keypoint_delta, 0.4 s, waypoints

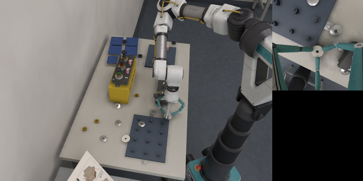R 186 1069 775, -2 99 -17, 27 17 95, 33, tips 0 -22 166, 20 12 166, -20 12 167. Base. Camera 1063, 1 74 67, 100 -2 0

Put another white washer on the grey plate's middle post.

R494431553502506527503496496t500503499i497498499m502498499
